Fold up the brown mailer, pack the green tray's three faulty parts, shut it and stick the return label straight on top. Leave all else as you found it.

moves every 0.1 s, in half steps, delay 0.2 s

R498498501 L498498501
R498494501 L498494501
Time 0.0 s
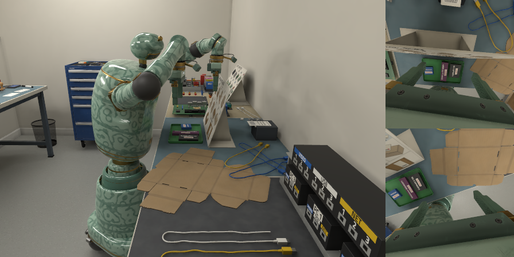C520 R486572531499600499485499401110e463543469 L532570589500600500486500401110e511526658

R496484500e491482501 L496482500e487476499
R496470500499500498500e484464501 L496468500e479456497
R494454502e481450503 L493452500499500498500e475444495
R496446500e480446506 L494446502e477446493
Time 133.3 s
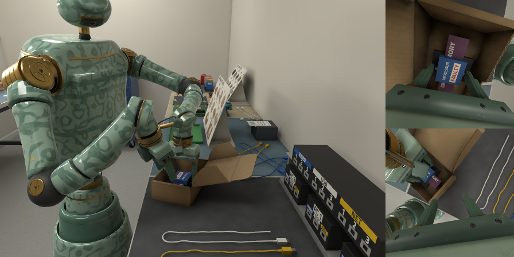C520 R481601428528592526558505419060e410593396 L492627464500600500406500534074e499558536

R513502487515508497460 L500452500
R529504474527514494460 L499406503498500501486e516448506
R534504468533518493460 L502400511497500507500e517446520
R535502470535518492469 L506422520496500517500e516462532
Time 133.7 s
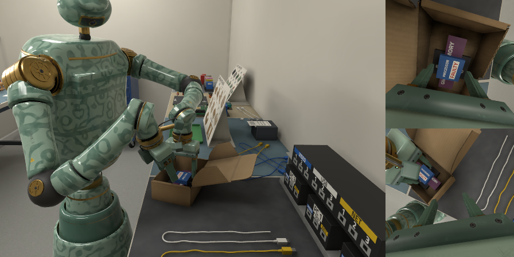C520 R484602426531589534554513417031e409595399 L492617464500600499406500534066e501553537

R537502472535518492500 L512450530493500526500
R535504470533518493500 L516472540490500533500
R537504469533520493500 L518482546489500538500
R535502470533520493500e515508531 L516484547487500539500
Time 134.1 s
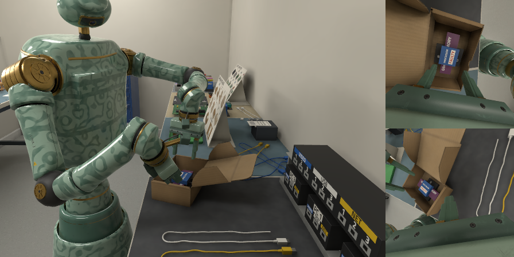C520 R492603419540576551545532416000e410599405 L494606470483598494407486534060e504549547

R535502470533518493500e518506529 L518486546487500539500
R537504469532518491500e521502525 L518486546487500539500
R544508472529518493500e527498523 L518486546489500538500
R553516478523514495500 L515486545488500536500
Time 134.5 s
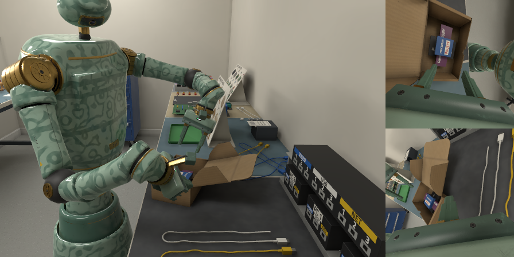C520 R500604413551560562536550421000e414600411 L498603480456589485414464537060e503552559

R572528490514508496500 L516488544488502536500
R589542498506504498500 L517496541489502535500
R598548504 L518526529493500526500
R596546509 L514554515496500517500
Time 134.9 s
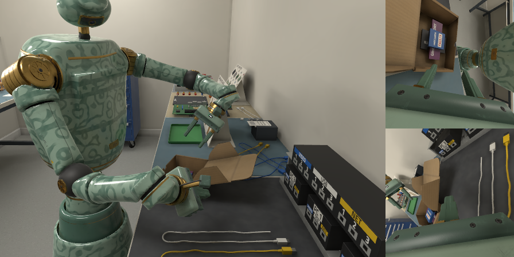C520 R514610410557550565532559426000e425595414 L501600489434572478427446541060e502555565

R583536533 L506544506498500508500
R568522558
R553510582
R542502592
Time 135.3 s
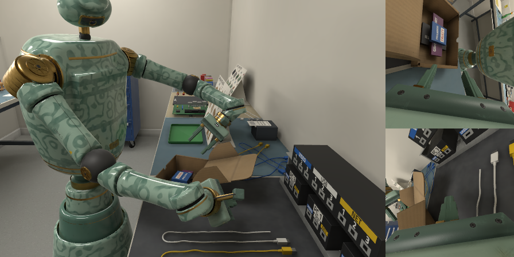C520 R532618416557550565532559426000e438586416 L503608491429566476431441542060e501560563

R523500561 L500500500
R508498523
hold
hold
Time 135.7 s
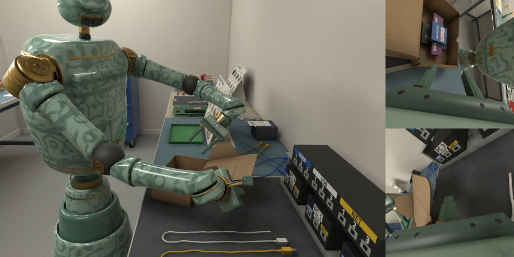C520 R538618429557551564532559425000e440586423 L503608492429566477431441542060e501560563

hold
hold
L492510498
R497492499 L483520496
R487456501498494501500 L486526497
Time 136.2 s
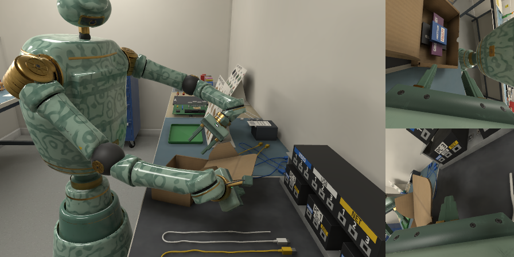C520 R538618429557551564532559425000e440586423 L503609491429566477431441542060e500560563

R475416506496488500500e500502504 L494524499
R464398511494484499500 L498516501
R458400515496482500500
R447410517494480502500
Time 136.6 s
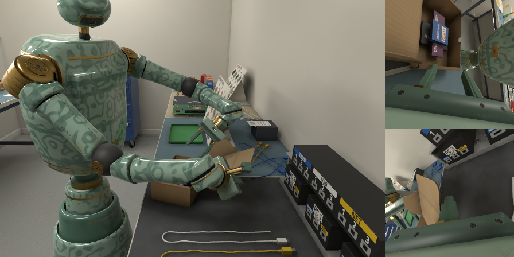C520 R533604430553553566537556426000e440587424 L501612491429566476431442543058e500562563

R436416522496478500500
R426428529496478500500
R418438531496478500500
R411454536493478500500e465516463
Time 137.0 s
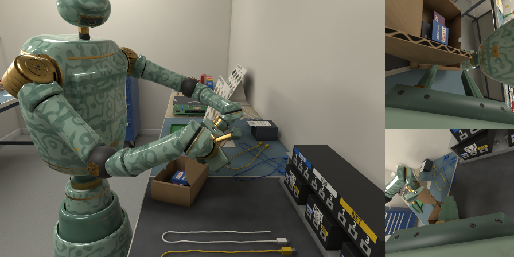C520 R520586435543556571546553429000e437588420 L501612491429566475431442543058e499562563

R406466539489478498500e461516461
R403478545483476499500e459512458
R404490547478476500500e460506457
R406504551476476499500e462504460
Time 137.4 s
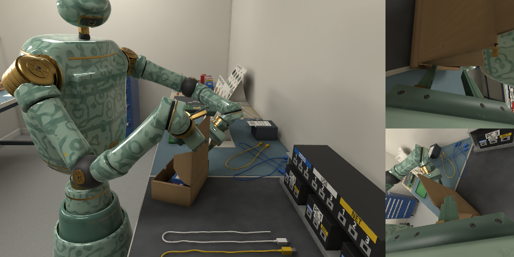C520 R501579443534562571557547432000e428592412 L501612491429566475431442543058e500562563

R408518552473474498500e464504466
R413534553471474499500e468508480
R420546554470476498500e473512491
R430556554470478498500e475516502
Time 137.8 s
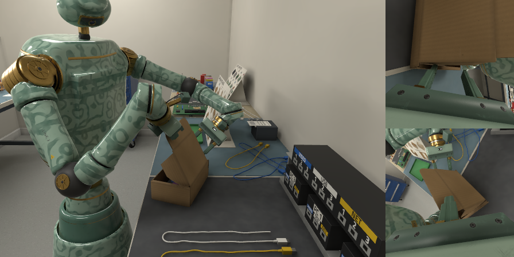C520 R481582453524575562569532435000e421593405 L501612491429566475431442543058e499562563

R437566554470478498500e478510500
R446576553470478498500e480512506
R455586548470478498500e481514512
R466592543471478499500e482522528
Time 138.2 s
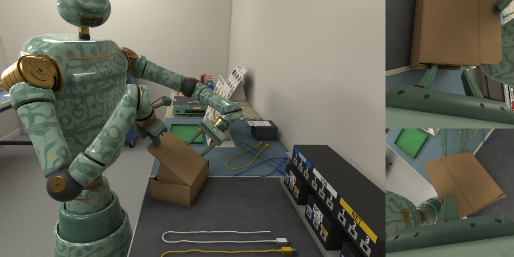C520 R468596464517586547579516441000e415597406 L501612491429566475431442543058e500562563

R474590538474478500500e483524532 L498508501
R486558523484486501500 L506488498
R495520508 L513468491504500500500
L514468463516504495500
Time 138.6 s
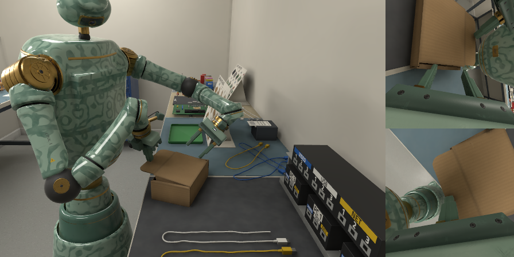C520 R462613472512594533587506451000e412601411 L502612491429566476431441543060e500562563

L505484437528510489500
L496496417530512488500
L490502411526508488500
L480508406516504492500e470500379
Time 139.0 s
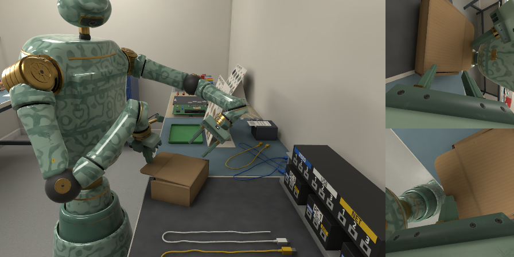C520 R462613472512594533587506451000e412601411 L504608479432573491430439537060e502555545

L471512407e458518389
L476512440e468518432
L490506478
hold
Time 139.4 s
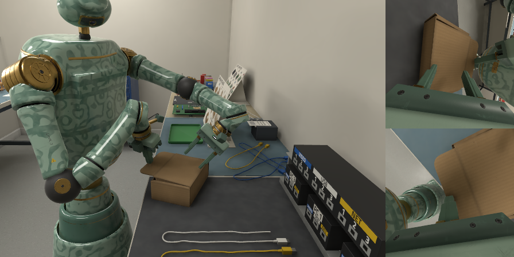C520 R462613472512594533587506451000e412601412 L499609462434575498429439534060e495556523

hold
hold
hold
hold
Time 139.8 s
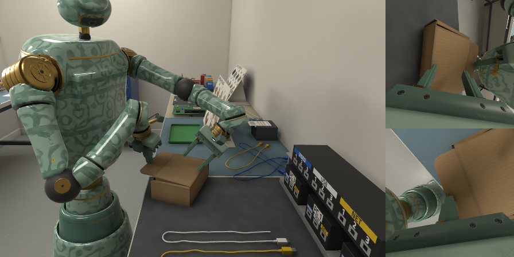C520 R462613472512594533587506451000e412601412 L499610461435576498428439534060e495557523

R501508509498500501500 L502504503500502500500
R503516515 L503510505
R503532512 L502516503
R502544503 L499516503
R511542495 L498510501
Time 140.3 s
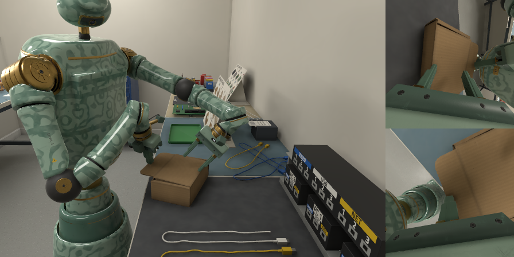C520 R462616474511594532587506451000e411603415 L499611462434575498429439535060e495557522

R519540493e480516525
R527532490
R528522489
R527508490
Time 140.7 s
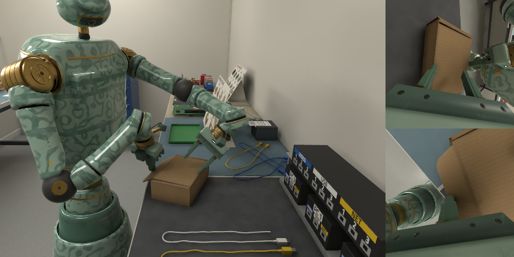C520 R465624473512594533587506451000e406606419 L500612462435576498428440535059e495557522

R525494491498502497500
R522478490496504491500
R516464495496504486500
R513458494495502489500e518492495 L494508502
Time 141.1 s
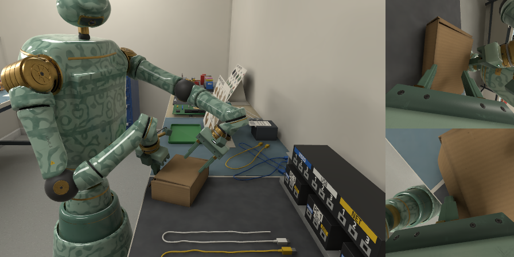C520 R469625471512594532587506451000e409605419 L500612462435576498428440535059e495557522

R515454493e530486491
R519454493
R521458491
R523466492
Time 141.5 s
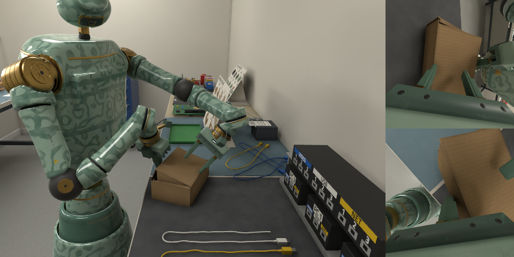C520 R471616471518594530587500450000e415602416 L500612462435576498428440535059e495557522

R523476492
R521486491
R517494494
hold
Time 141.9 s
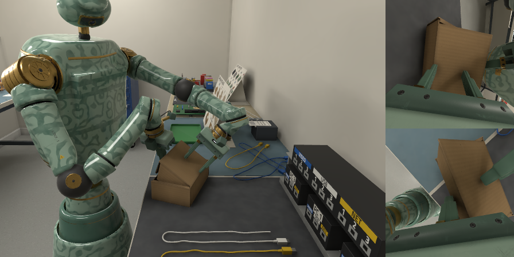C520 R476610469518594530587500450000e420598414 L500612462435576498428440535059e495557522

hold
hold
R500510500 L492514503497500488500
R496520500e477520520 L488518503493498474500
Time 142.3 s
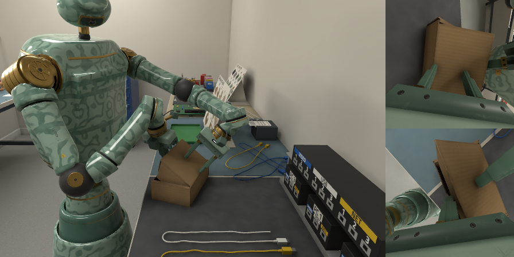C520 R477610468517594530587500450000e421598414 L500612462435576498428440535059e495557522

R491522504e472522520 L486520504488496467500
R485518507 L488520503488494467500
R478508507 L488520503488494467500
R469496511 L489520502487494465500
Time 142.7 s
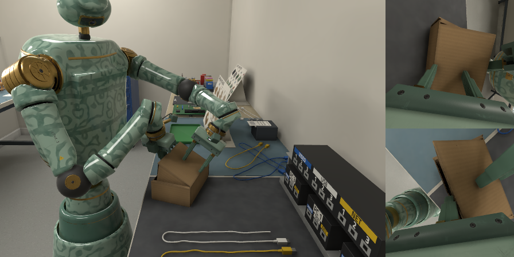C520 R475614469517594530587500450000e416601417 L499613462451587491417458537060e499560536

R465470513 L489520502487494465500
R471450507 L491520501488494467500
R487450480e534454438 L494520502488496467500
R500462452500500500500 L496518500491496470500
